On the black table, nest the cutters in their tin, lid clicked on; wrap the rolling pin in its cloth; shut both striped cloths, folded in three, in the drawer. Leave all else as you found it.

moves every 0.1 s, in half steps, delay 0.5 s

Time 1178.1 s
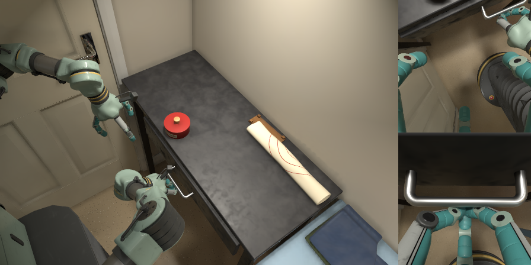C553 R476750373550579534516531406000t500494647i505505646m494504647e476659306 L436693400523597502565486425109t500563647i554469647m446469647e354636414

hold
R501496498
R503496499
R504496501
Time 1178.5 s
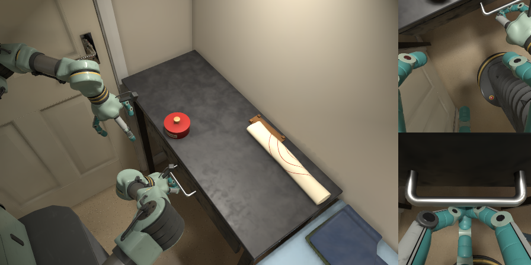C553 R478750374552578535516532407000t500494647i505505646m494504647e476660306 L436693400523597502565486425109t500563647i554469647m446469647e354636414

R506496502
R508496503
R509496504
R509496504
R509496504
R509496504
R509496504
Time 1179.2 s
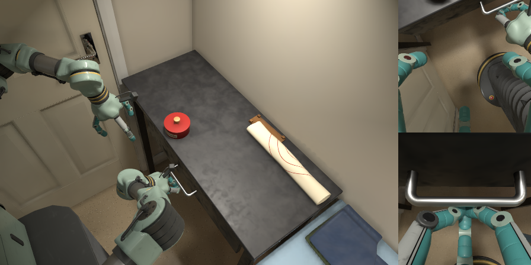C553 R478750375552578535516532407000t500494647i505505646m494504647e476660306 L436693400523597502565486425109t500563647i554469647m446469647e354636414

R508496503
R506496502
hold
hold
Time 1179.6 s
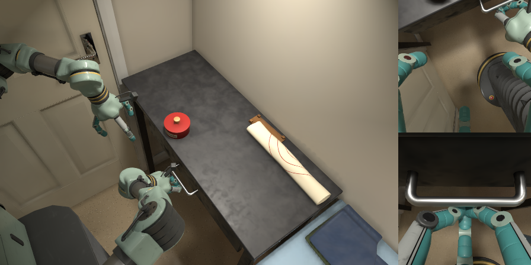C553 R479750376552578535516532407000t500494647i505505646m494504647e476660306 L436693400523597502565486425109t500563647i554469647m446469647e354636414

hold
R499496497
R494494494499500502500
R487492487497500505500
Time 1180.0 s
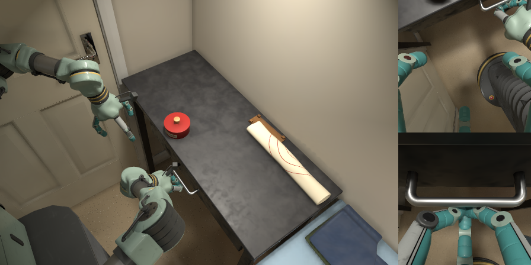C553 R480750376552578535516532407000t500494647i505505646m494504647e477661306 L436693400523597502565486425109t500563647i554469647m446469647e354636414

R478490478496500507500
R467490471494500508500
R460490466494498508500
R460490466493500510500
R463490466493500510500t500509495i489493493m512493492
R465488465493500510500t500511494i487492492m514491491
R468484465494498508500i487492491
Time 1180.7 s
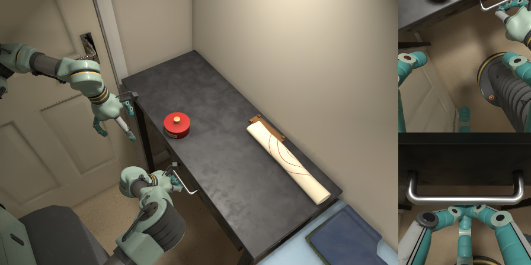C553 R479749375551579534516531406000t500494647i506504647m494504647e477660306 L436693400523597502565486425109t500563647i554469647m446469647e354636414

R475476465494496508500t500508496i490494494m510494493
R483470465494496508500t500501498i497498497m503498497
R492464466494494508500t500494500i505502500m495503500
R499460466494494508500t500496500i503501500m497501500
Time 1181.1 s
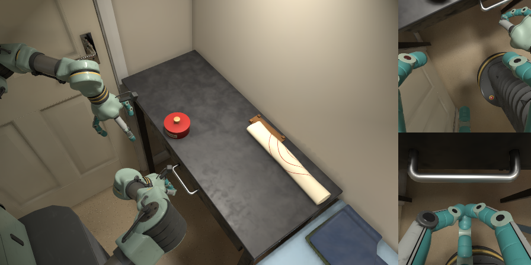C553 R474748371547582532514529405000t500494647i506504647m494504647e478657305 L436693400523597502565486425109t500563647i554469647m446469647e354636414

R503458466494492508500t500492500i507504500m493504500
R506456466494492508500t500496500i504502500m496502500
R503456466494492508500t500493500i507504500m493504500
R506454466494492508500t500497500i504502500m497502500
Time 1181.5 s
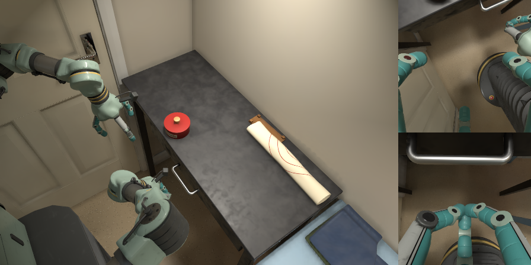C553 R469746366543585530515527405000t500493647i506504647m494504647e479654303 L436693400523597502565486425109t500563647i554469647m446469647e354636414

R506454466494492508500t500494500i506503500m494503500
R506454466494490508500t500497500i503502500m497502500e519464457
R506454466496492509500t500494500i505503500m494503500e517462456
R506456466494492508500t500496500m497502500e517466456
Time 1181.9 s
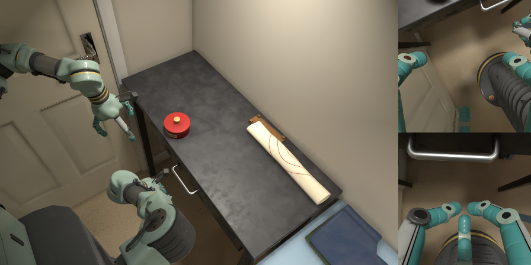C553 R469741361539587529517525405010t500487647i511506646m489506647e483649297 L436693400523597502565486425109t500563647i554469647m446469647e354636414

R505456467494492508500t500494500i505503500m495503500
R505456467494492508500
R505456467494492508500t500495500i505503500m495503500
R506456466494492508500
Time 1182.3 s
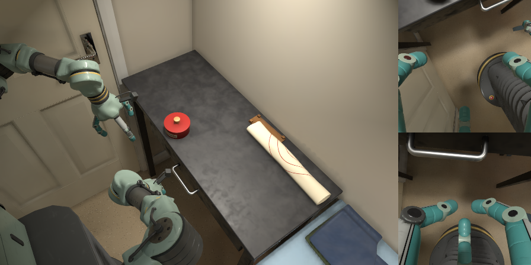C553 R470733356533590528520523405024t500480647i517510646m483510647e486643291 L436693400523597502565486425109t500563647i554469647m446469647e354636414

R509458465496492507500t500495500i505503500m495503500
R512460464496492507500
R516462465497492505500t500494500i505503500m495503500
R520464466498492503500t500496500
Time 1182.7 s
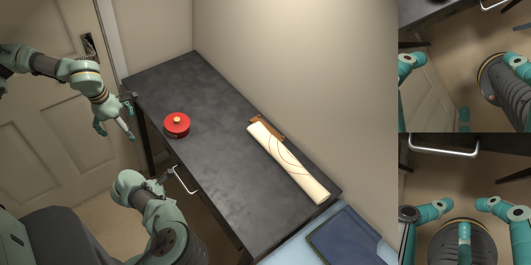C553 R471727351528592527523521405035t500474647i522513646m478513647e488638284 L436693400523597502565486425109t500563647i554469647m446469647e354636414

R520466466498492503500t500495500i505503500m495503500
R520466466498494503500
R520466466498494503500t500495500i504503500m495503500
R520466466498494503500i503502500m497502500
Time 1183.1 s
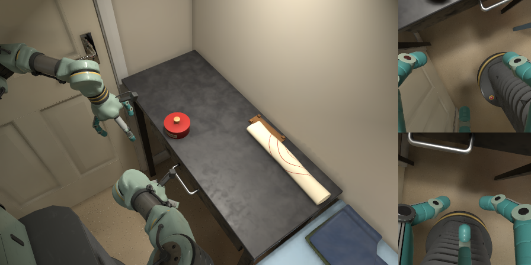C553 R472721346523594526527520406047t500469647i527515646m473515647e491634277 L436693400523597502565486425109t500563647i554469647m446469647e354636414

R523466465496494502500t500495500i505503500m496503500
R523466465497492501500m497502500
R523468465497492501500t500495500i505503500m495503500
R520468466499492502500
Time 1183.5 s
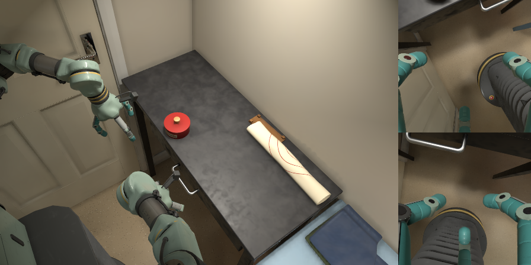C553 R475716341520595526530519406058t500463647i532518646m468518647e493631269 L436693400523597502565486425109t500563647i554469647m446469647e354636414

R520466466498494503500t500494500i505503500m495503500
R520466466498494503500t500496500i503502500
R520466466498494503500t500495500i505503500m495503500
R523466465498494503500i503502500
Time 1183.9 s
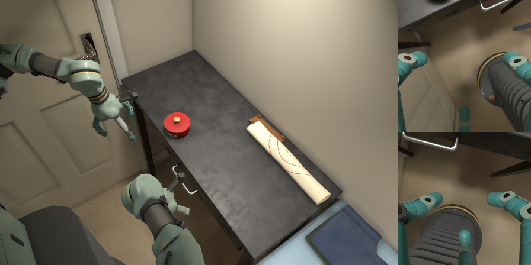C553 R478712337518595525532518407067t500458647i536521646m464521647e494629262 L436693400523597502565486425109t500563647i554469647m446469647e354636414

R523466465498494503500t500495500i505503500m495503500
R523468465496494502500i503502500m497502500
R522468467497492501500t500494500i505503500m495502500
R520468466497492501500t500496500i503502500
